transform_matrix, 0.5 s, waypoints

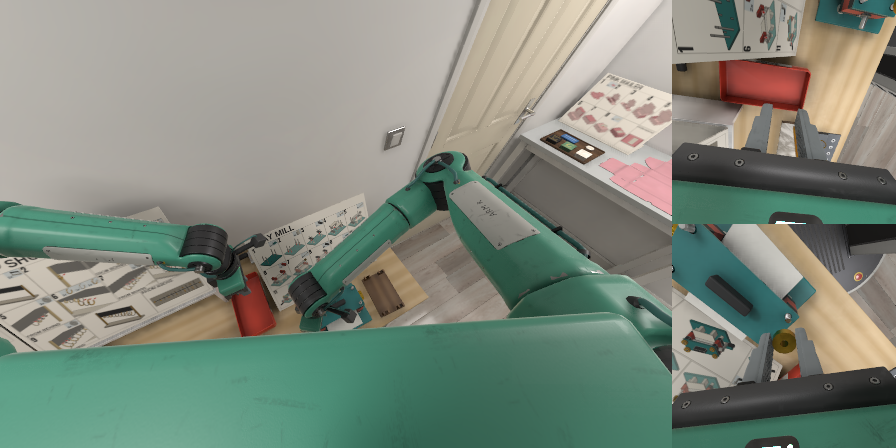R 283 40 161, 0 -1 -100, -98 21 0, 26. L 354 228 257, 1 -2 -100, -92 -40 0, 26. Base. Camera 128 -2 840, 58 -4 -82, -6 -100 0
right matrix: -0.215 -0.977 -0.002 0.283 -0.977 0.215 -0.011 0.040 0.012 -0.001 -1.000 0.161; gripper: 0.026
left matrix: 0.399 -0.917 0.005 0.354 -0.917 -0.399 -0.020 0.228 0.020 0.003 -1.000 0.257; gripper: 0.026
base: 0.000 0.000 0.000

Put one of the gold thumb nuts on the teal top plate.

right matrix: -0.111 -0.994 -0.001 0.278 -0.994 0.111 -0.004 0.047 0.004 0.001 -1.000 0.152; gripper: 0.000
left matrix: 0.398 -0.917 0.006 0.354 -0.917 -0.398 -0.019 0.228 0.020 0.002 -1.000 0.258
